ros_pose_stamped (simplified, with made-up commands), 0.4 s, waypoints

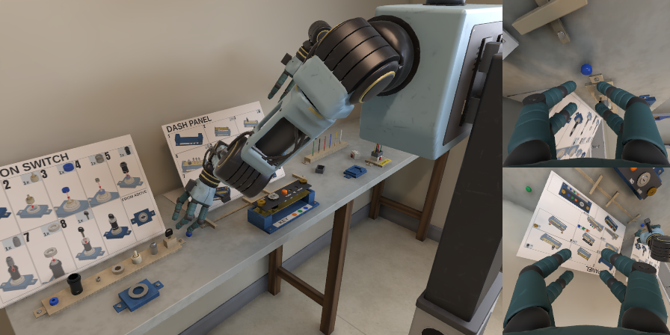R 543 -129 1161, 45 31 -84, -57 82 0, 40, tips 19 -28 131, 19 28 131, -19 28 131, -19 -28 131. L 534 259 872, 19 54 -82, -94 35 0, 28, tips 18 22 131, 19 -22 131, -19 -22 131, -19 22 132. Base. Camera -204 710 1454, 65 -63 -44, -69 -72 1
right_pose: {position: {x: 0.5433, y: -0.1289, z: 1.1611}, orientation: {x: -0.288, y: 0.915, z: 0.085, w: 0.270}}
right_gripper: {position: 0.0404}
right_thumb: {thumb_x: 0.0186, thumb_y: -0.0282, thumb_z: 0.1315}
right_index: {index_x: 0.0186, index_y: 0.0284, index_z: 0.1308}
right_middle: {middle_x: -0.0186, middle_y: 0.0282, middle_z: 0.1311}
right_ring: {ring_x: -0.0186, ring_y: -0.0277, ring_z: 0.1307}
left_pose: {position: {x: 0.5336, y: 0.2588, z: 0.8718}, orientation: {x: -0.545, y: 0.783, z: 0.173, w: 0.244}}
left_gripper: {position: 0.0275}
left_thumb: {thumb_x: 0.0182, thumb_y: 0.0220, thumb_z: 0.1311}
left_index: {index_x: 0.0186, index_y: -0.0217, index_z: 0.1312}
left_middle: {middle_x: -0.0186, middle_y: -0.0218, middle_z: 0.1314}
left_ring: {ring_x: -0.0186, ring_y: 0.0217, ring_z: 0.1315}
base: {forward: 0.0000, left: 0.0000, turn_left: 0.000}

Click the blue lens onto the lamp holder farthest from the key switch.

right_pose: {position: {x: 0.5431, y: -0.1295, z: 1.1611}, orientation: {x: -0.288, y: 0.915, z: 0.085, w: 0.270}}
right_gripper: {position: 0.0412}
right_thumb: {thumb_x: 0.0193, thumb_y: -0.0279, thumb_z: 0.1309}
right_index: {index_x: 0.0186, index_y: 0.0290, index_z: 0.1312}
right_middle: {middle_x: -0.0186, middle_y: 0.0285, middle_z: 0.1304}
right_ring: {ring_x: -0.0186, ring_y: -0.0287, ring_z: 0.1313}
left_pose: {position: {x: 0.5340, y: 0.2578, z: 0.8455}, orientation: {x: -0.544, y: 0.784, z: 0.171, w: 0.244}}
left_gripper: {position: 0.0270}
left_index: {index_x: 0.0186, index_y: -0.0218, index_z: 0.1312}
base: {forward: 0.0000, left: -0.0004, turn_left: 0.000}
